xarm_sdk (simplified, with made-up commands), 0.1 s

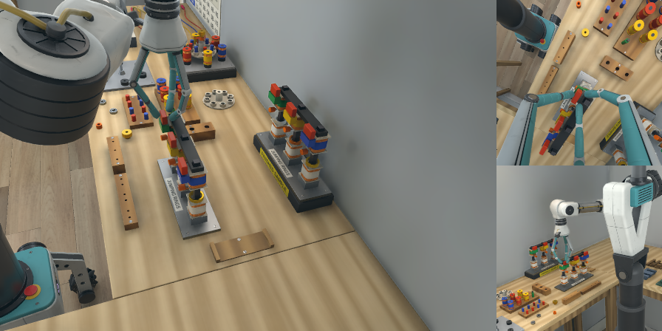R 480 -149 167, -3 0 -100, 100 -9 -3, 24, tips 0 -18 200, 16 10 200, -16 9 199. Base. Camera 285 -829 630, 39 65 -65, 89 -45 8
arm.set_servo_cartesian([480.4, -148.8, 166.9, -178.3, 0.0, 84.9])
arm.set_gripper_position(118)
arm.move_thumb(0.0, -18.4, 199.7)
arm.move_index(16.0, 9.9, 200.0)
arm.move_middle(-15.9, 9.2, 199.3)
base.move(0.0, 0.0, 0.0)

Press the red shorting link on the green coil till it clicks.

arm.set_servo_cartesian([478.6, -148.4, 179.7, -177.8, -0.3, 84.9])
arm.set_gripper_position(119)
arm.move_thumb(0.0, -18.4, 199.8)
arm.move_index(16.0, 8.9, 200.0)
arm.move_middle(-15.4, 8.7, 199.3)
